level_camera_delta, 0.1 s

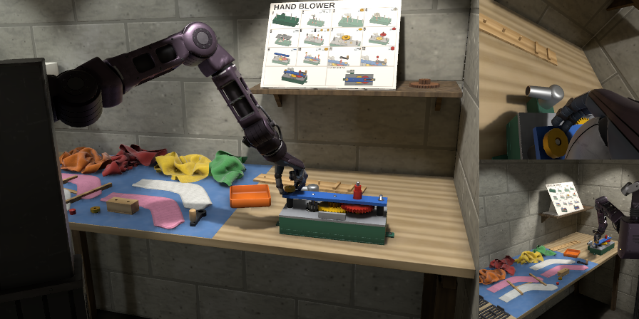R 118 468 1251, 0 100 0, 87 0 49, 40, tips 8 13 104, 20 65 105, 5 68 105, -8 34 50, -18 34 45. Base. Camera 579, -1 29 96, 100 4 0

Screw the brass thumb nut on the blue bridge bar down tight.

R500500501500475500501t504499501i500501500m501498501r500500505l500500501 B500500500
